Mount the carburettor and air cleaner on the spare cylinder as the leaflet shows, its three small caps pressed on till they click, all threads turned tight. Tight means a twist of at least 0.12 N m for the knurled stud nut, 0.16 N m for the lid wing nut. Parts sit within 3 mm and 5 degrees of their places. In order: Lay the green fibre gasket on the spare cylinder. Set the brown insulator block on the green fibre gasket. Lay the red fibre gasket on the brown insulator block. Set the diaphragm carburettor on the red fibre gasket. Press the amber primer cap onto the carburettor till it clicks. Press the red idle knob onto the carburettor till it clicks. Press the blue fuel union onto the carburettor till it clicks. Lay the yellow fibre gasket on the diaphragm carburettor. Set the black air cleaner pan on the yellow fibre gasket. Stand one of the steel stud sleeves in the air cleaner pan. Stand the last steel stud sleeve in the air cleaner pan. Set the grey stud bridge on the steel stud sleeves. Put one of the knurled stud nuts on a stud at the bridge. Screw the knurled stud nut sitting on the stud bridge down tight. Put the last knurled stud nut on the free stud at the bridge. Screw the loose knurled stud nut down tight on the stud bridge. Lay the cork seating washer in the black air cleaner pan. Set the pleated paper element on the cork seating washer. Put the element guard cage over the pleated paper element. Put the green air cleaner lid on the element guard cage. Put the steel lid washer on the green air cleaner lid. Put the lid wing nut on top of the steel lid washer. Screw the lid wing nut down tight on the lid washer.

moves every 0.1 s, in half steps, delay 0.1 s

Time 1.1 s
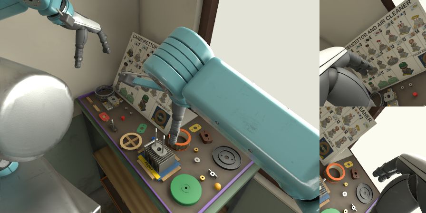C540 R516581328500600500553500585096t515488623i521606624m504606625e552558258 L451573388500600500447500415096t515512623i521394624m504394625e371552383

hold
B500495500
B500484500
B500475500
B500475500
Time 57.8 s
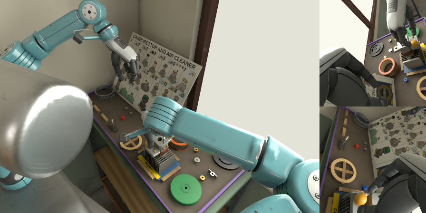C540 R496620349500600502484498599015t515526624i515568625m507544571e561577284 L474597394500600500407500536011t515472624i516435625m506456575e391581392

R572428442m500500502e523486403 L482608541
R581436435 L480610542
R586446430 L482608539
R588452429 L484602539
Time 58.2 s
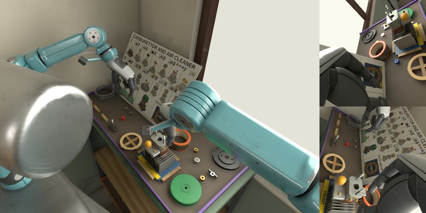C540 R510604338499600502485498599015t515526624i515568625m506543574e566574264 L470620403500600500407500536011t515472624i516435625m506456575e385594393

R586456430 L487584532e488530498
R582460432496500499500 L490562524
R568466445 L494532513
R551476462
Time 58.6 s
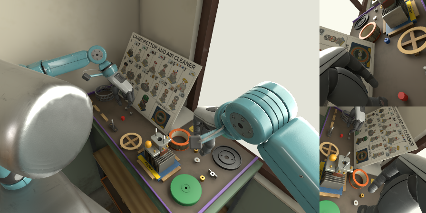C540 R528595323499600501484499599015t515526624i515568625m506543574e568580244 L467638410500600500407500536011t515472624i516435625m506456575e382601393

R527488480
R509496493
hold
hold
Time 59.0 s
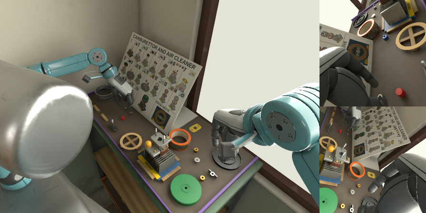C540 R535591317499600500484500599015t515526624i515568625m506543574e567581239 L467639410500600500407500536011t515472624i516435625m506456575e382602393

L496526485
L490550473
L490554475
L494542485500498500500
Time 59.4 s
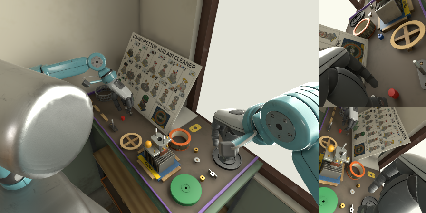C540 R535591318500600500484500599015t515526624i515568625m506543574e567581239 L466645408500600500407500536011t515472624i516435625m506456575e379604392

L497524492
L500508498
hold
Lt500497500i500502500
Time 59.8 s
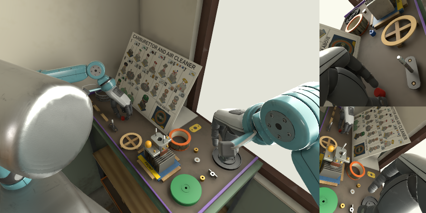C540 R535591318500600500484500599015t515526624i515568625m506543574e567581239 L465650406500600500406500535011t515472624i516435625m506456575e377607391

Lt500495500i500504500
Li500504500
Lt499496500i500505500
Lt499497500i500505500
